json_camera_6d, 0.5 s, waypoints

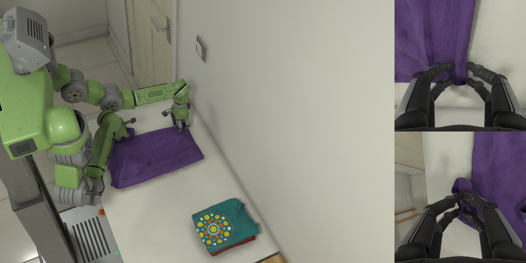R -344 -1 1984, 4 16 99, 37 91 -16, 0, tips 18 -6 148, 18 8 148, -18 8 148, -18 -8 148. L -84 -33 2087, -4 61 79, -43 -73 53, 24, tips 18 19 147, 18 -21 147, -18 -21 146, -18 20 147. Base. Camera 1658, 5 -61 -79
{"right": {"position": [-0.344, -0.001, 1.984], "rotation": [0.928, -0.371, 0.021, 0.369, 0.915, -0.163], "gripper": 0.000, "thumb": [0.018, -0.006, 0.148], "index": [0.018, 0.008, 0.148], "middle": [-0.018, 0.008, 0.148], "ring": [-0.018, -0.008, 0.148]}, "left": {"position": [-0.084, -0.033, 2.087], "rotation": [-0.902, 0.319, -0.290, -0.429, -0.728, 0.535], "gripper": 0.024, "thumb": [0.018, 0.019, 0.147], "index": [0.018, -0.021, 0.147], "middle": [-0.018, -0.021, 0.146], "ring": [-0.018, 0.020, 0.147]}, "base": [0.000, 0.000, 0.000]}

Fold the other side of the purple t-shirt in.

{"right": {"position": [-0.344, -0.001, 1.984], "rotation": [0.929, -0.371, 0.021, 0.369, 0.915, -0.163], "gripper": 0.000, "thumb": [0.018, 0.028, 0.125], "index": [0.018, -0.036, 0.115], "middle": [-0.018, -0.035, 0.115], "ring": [-0.018, 0.036, 0.115]}, "left": {"position": [-0.082, -0.027, 2.085], "rotation": [-0.902, 0.318, -0.292, -0.429, -0.730, 0.532], "gripper": 0.004, "thumb": [0.018, 0.007, 0.147], "index": [0.018, -0.012, 0.147], "middle": [-0.018, -0.012, 0.146], "ring": [-0.018, 0.011, 0.147]}, "base": [0.000, 0.000, 0.000]}
